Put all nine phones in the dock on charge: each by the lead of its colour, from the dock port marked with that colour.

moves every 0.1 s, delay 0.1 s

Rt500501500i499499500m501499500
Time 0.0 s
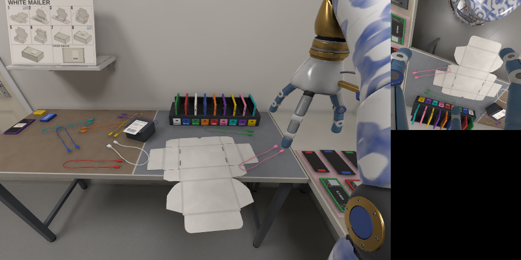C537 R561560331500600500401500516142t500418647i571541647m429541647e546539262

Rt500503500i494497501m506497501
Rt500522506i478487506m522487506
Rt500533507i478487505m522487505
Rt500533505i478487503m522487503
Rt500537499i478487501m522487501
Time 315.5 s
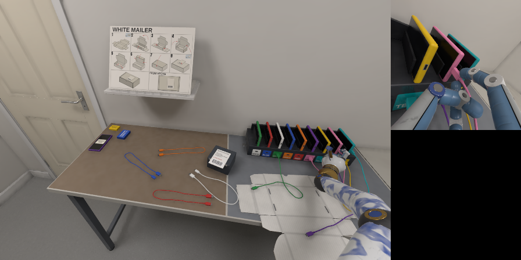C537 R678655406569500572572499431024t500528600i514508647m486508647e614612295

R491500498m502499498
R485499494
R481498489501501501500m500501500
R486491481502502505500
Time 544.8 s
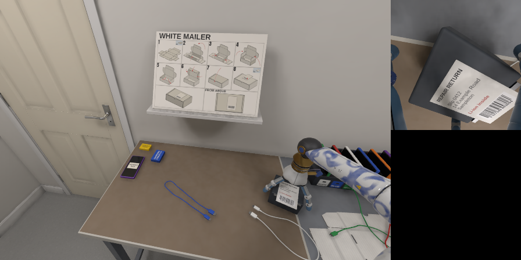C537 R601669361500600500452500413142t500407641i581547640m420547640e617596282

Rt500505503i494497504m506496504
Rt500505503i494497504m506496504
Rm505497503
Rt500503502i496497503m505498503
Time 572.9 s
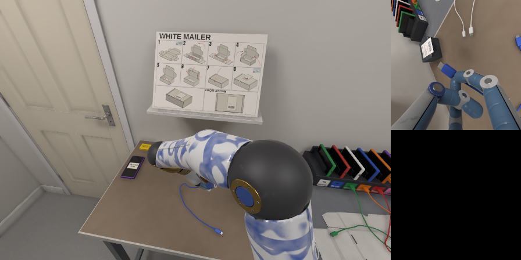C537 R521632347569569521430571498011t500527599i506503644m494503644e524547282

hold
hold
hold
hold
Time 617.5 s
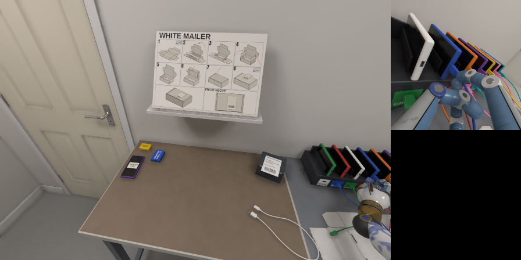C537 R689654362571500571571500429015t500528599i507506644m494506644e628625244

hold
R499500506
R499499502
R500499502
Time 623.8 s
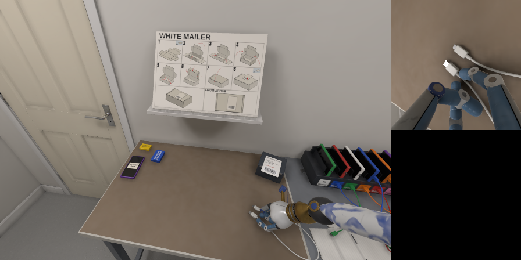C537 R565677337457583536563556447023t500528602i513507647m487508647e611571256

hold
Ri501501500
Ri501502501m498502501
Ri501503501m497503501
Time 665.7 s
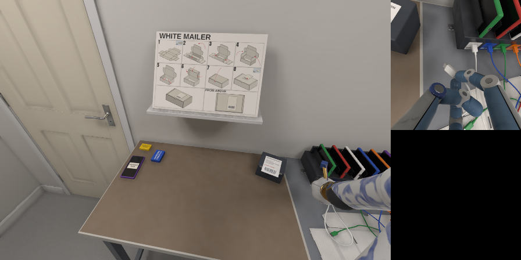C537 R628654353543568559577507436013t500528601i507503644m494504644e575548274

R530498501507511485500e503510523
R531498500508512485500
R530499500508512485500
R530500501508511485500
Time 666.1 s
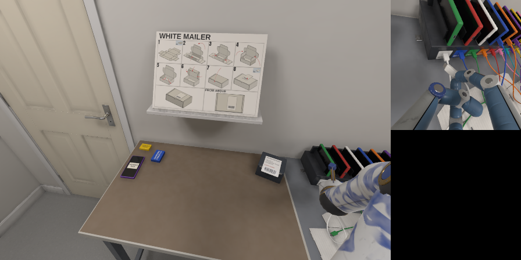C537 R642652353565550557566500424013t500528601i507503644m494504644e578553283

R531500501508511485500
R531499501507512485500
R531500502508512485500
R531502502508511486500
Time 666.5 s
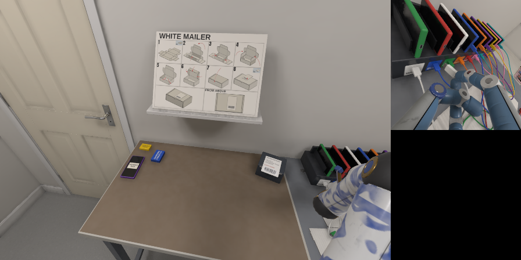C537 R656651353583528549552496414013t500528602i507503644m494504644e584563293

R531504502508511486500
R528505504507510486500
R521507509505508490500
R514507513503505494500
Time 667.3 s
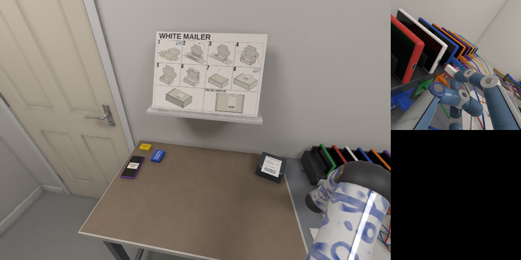C537 R672654360594501534534498406013t500528602i507503644m494504644e591581305

hold
hold
hold
R501500501501497499500
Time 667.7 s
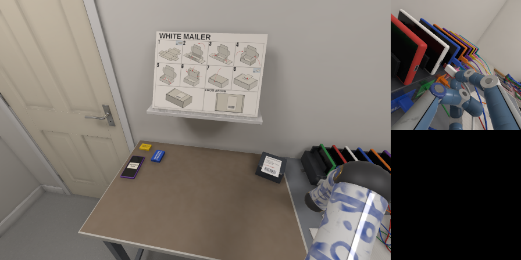C537 R672654360594502535535498406013t500528601i507503644m494504644e591581305

R502501503503494499500
R503502503503492499500
R503502503503492499500
R504502502502495500500
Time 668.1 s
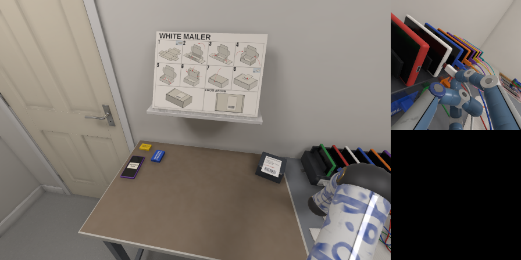C537 R673654361590499544544501410013t500528601i507503644m494504644e593583304

R506503501
R506503501
R505503502
hold
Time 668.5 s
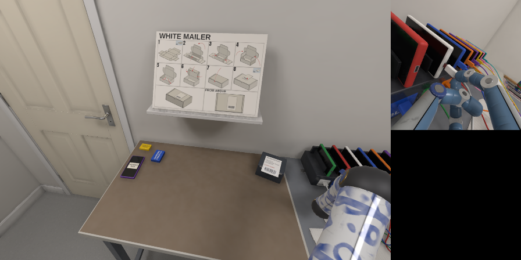C537 R675656362589499545545502411013t500528602i507504644m493504644e595584304

R500499501
R499498504
R498499508
hold
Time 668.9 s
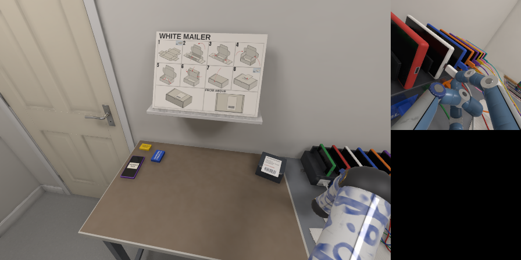C537 R675655364589499545545502411015t500528601i507506645m493506644e594585305

hold
hold
Rt500500501i495496497
hold
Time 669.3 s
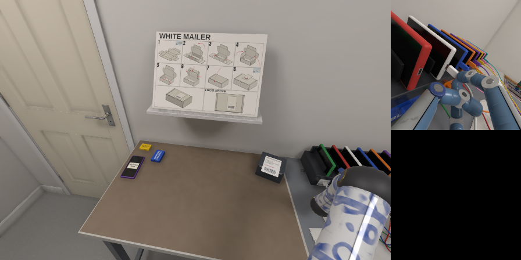C537 R675655364589499545545502411015t500528602i507506645m493506644e594585305

Rt500500498
Rt500499497
R501499503500497500500
R502499502499491500500
R502499502499487500500
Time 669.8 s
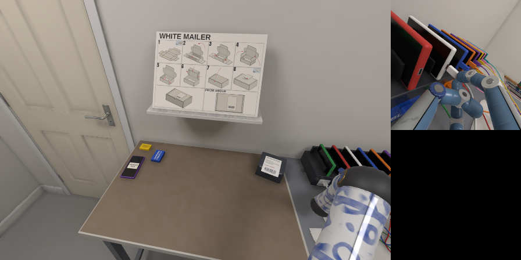C537 R675655364587499549549501413015t500527599i507506645m493507644e595584304

R502500501499485500500
R501500502499484500500
R502500501499484500500
R502500502499486500500
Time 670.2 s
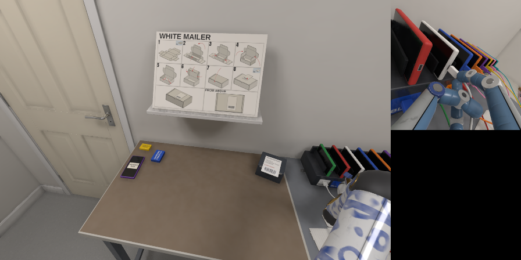C537 R675655364576500564564500424015t500527599i508506645m493507644e599583299

hold
R500500504
hold
R500500505t500500499
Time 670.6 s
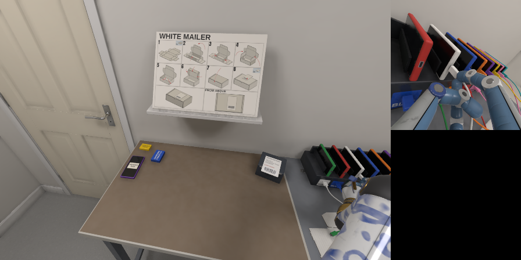C537 R675655364571500571571500429015t500527599i508506645m493506644e601583298

hold
hold
R499501504t500500501
R498501505t500501502
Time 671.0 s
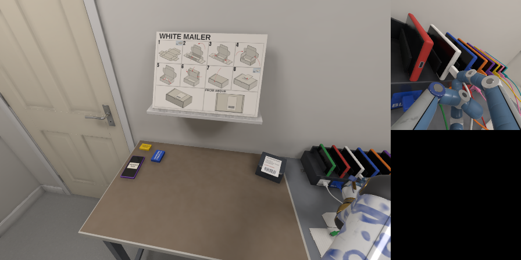C537 R675655364571500571571500429015t500527598i508506645m493506644e601583298

R499501508
R500500512
R500500513
R500500513t500499499
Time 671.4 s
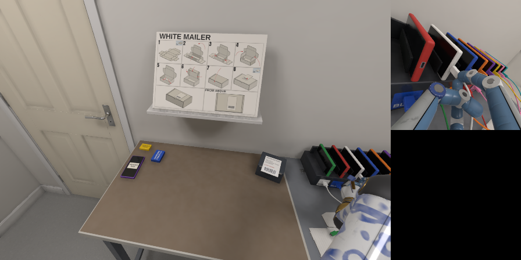C537 R675655365571500571571500429018t500528600i509508645m492508645e600583299

Rt500499498
R499500510500498500500
R499500508i494495497m506495497
R499500505
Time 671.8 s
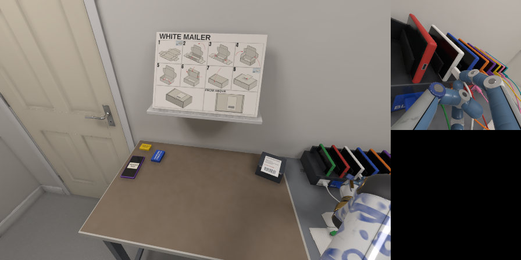C537 R674655366571500570570500429020t500527598i510510646m491510645e600583299

R500500502t500500501
R500500500
R500500500
Rt500501502
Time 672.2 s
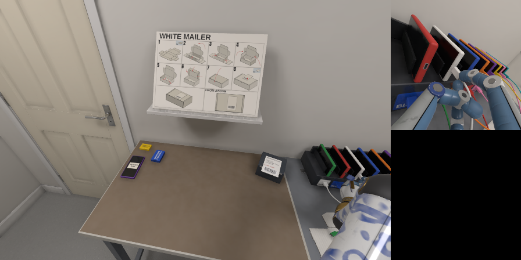C537 R674656364570500571571500430018t500527599i509508646m491508645e600583298

hold
Rt500500499
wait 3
R501500503
R501500504
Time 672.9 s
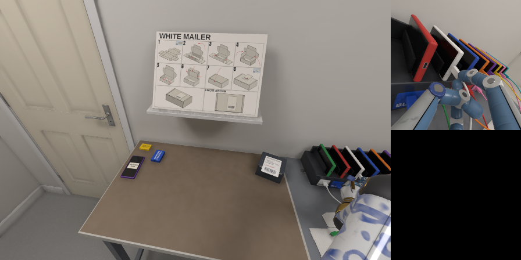C537 R674656365570500571571500430017t500527599i509507645m492507645e600583298

R501500504
hold
Rt500501503
Rt500501502i494496497m505496497
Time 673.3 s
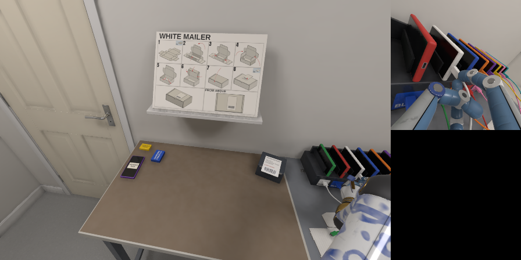C537 R675656365570500571571500430017t500527600i509508645m492507645e601583298

Rt500500499
hold
Ri504503500m494504500
Ri506504500
Ri506503499m494503499
Rt500500501i507502500m495503500
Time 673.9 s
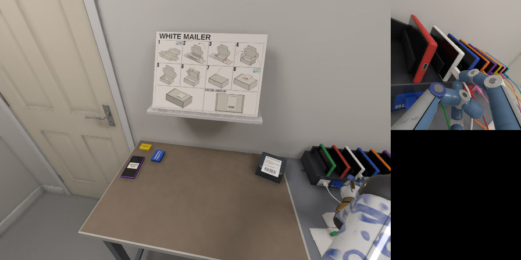C537 R675656365570500571571500430024t500528599i512510645m488510644e600583298

Rt500500502i504500500m499500500
Ri500498501m501499501
Rt500501502i497497501m502497502
Rt500501502i497497501
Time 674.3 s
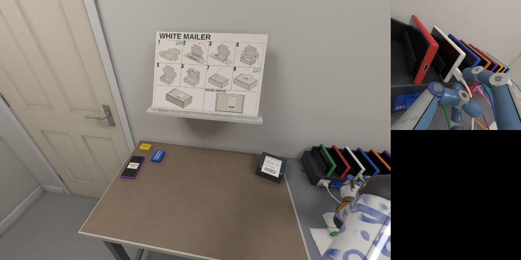C537 R675656365570500572572500430027t500528600i516510645m486510645e600583298

hold
Ri499499501
hold
hold
R496500499i498499500
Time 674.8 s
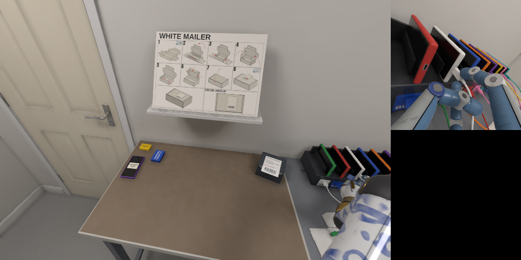C537 R674656365570500572572500430024t500529602i514508647m487508646e600583298

R491500498i497499499
R484500494
R481498488i500500499
R483494477502502502500i501500500
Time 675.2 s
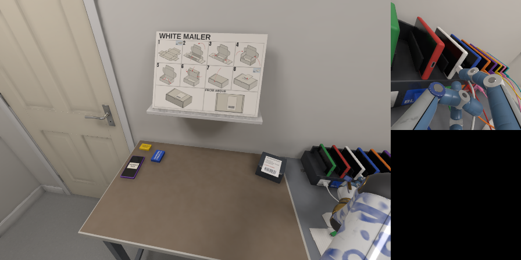C537 R669655362570500572572500430023t500529602i512507646m487508646e599581297

R490489466504504504500
R497484457506506505500
R501481453507508505500t500500499
R504481452508509506500
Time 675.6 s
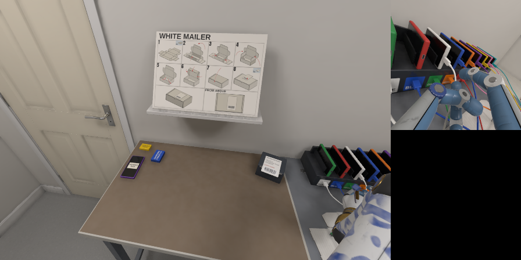C537 R667648343577500564564512424023t500529602i513507646m487508646e598572290

R507484456509509507500
R511491463510511508500
R513499472510512509500t500500501
R515503477511512510500
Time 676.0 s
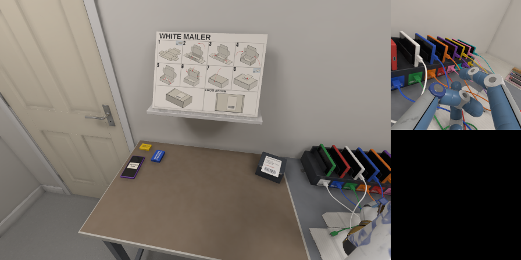C537 R671645329585502553551528418023t500529602i513507646m487508646e598566282

R515503478512513510500
R516503478512513510500
R515503480511513510500
R515504479511513510500t500500499
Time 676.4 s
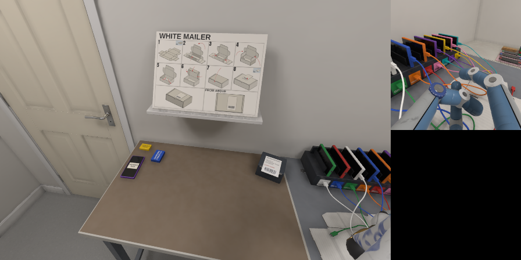C537 R678647319593507537529548418023t500529602i513507646m487508646e599566278

R515504479511513510500
R516503478511513510500
R515503479511513510500
R515503479511512510500t500500501
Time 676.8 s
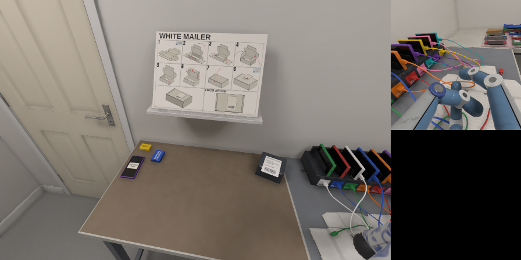C537 R685649310596516521506564424023t500529601i513507646m487508646e600564275

R515503479511512510500
R516502478511513510500
R516503479511513511500
R516503479512513510500t500499499
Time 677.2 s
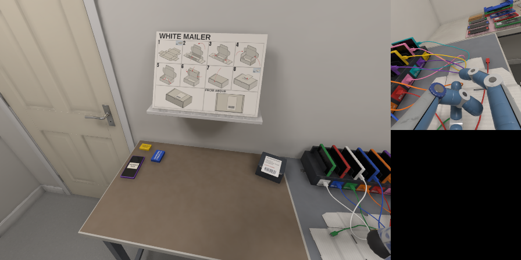C537 R691651300596529507482575436023t500529602i513507646m487508646e599562270

R516503479512513510500
R516503478511513510500
R516502478511512510500
R516502478511512510500t500500501
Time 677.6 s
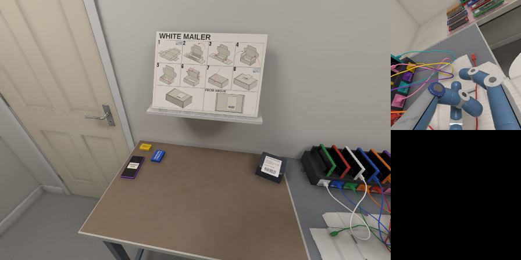C537 R698653290591542495460580455022t500528601i513507646m487508646e600561267

R516503478511512511500
R516503479511513511500
R516502479511513510500
R516502478511513510500
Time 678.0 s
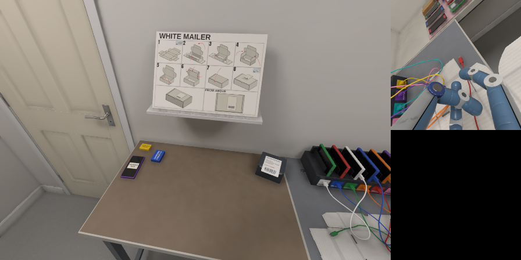C537 R705654281581557487442578478022t500528602i513507646m487508646e601562265

R516503478511512510500t500500499
R516505482511512509500
R516508488510511508500
R515514502509509507500t500500501
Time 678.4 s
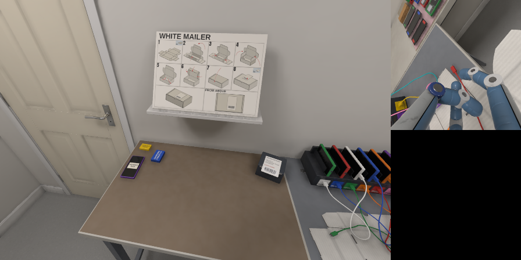C537 R712657273570570484430571501023t500528601i513507646m487508646e606566261

R514519514507507506500
R514523522506507506500
R513523523506506505500
R510519519505505503500
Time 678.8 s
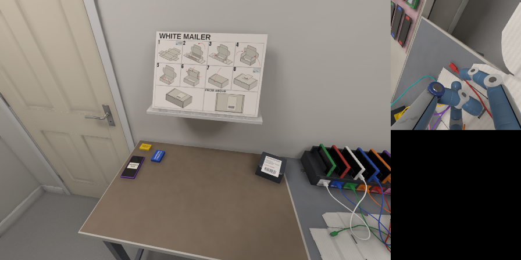C537 R718666281562577484424564516022t500528603i513507646m487508646e615578261

R507513513503503502500t500500499
R504506507
hold
hold
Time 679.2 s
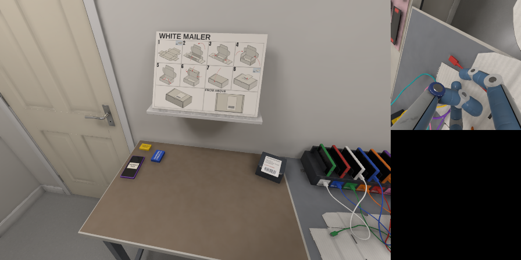C537 R720670285560579484424562519023t500528602i513507646m487508646e617583263

Rt500500501
R501500500501500500500
R505500500504500500500
R509501501508499501500
R515503502513498501500t500500499
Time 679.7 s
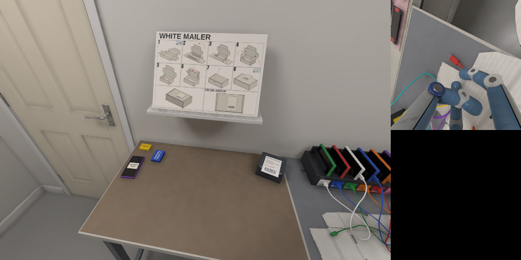C537 R722670285559580489423560523022t500528603i513507646m487508646e619584260

R520503502516497501500
R521504501517497501500
R519504501516498500500
R513506500512499500500t500500501
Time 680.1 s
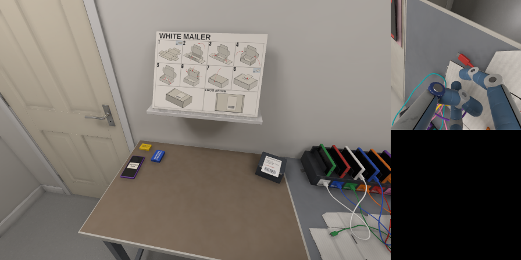C537 R730672287558581510421552533023t500528602i513507646m487508646e623593250

R507509500507499500500
R503510499
R500509498
R499506495t500500499
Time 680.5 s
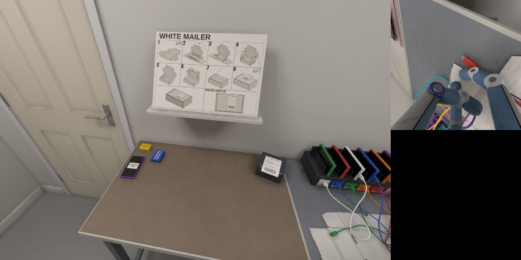C537 R732676287557580515421550536023t500528603i513507646m487508646e625598247

R498503493
R498501493i504502502
R498499494i507505504
R498492497499500500500t500500501i510507505
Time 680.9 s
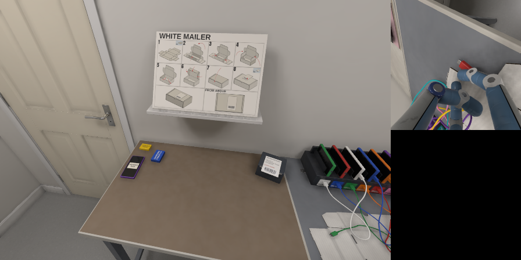C537 R731677284558580515421550536021t500528602i511506645m487508646e624597245

R496487500497500500500i511508505
R489488501492500499500t500500498
R481491499487500499500t500500497i498499499
R476494497484501499500i494496497
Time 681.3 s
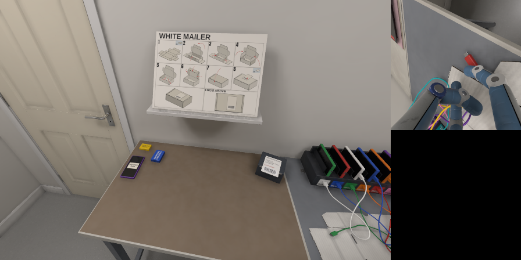C537 R726672283559581507422555530029t500528600i521513650m487508646e621588249

R475496495482502499500i493495497
R479497496485501499500
R484498497488501500500t500500501
R491499498493501500500i499499499
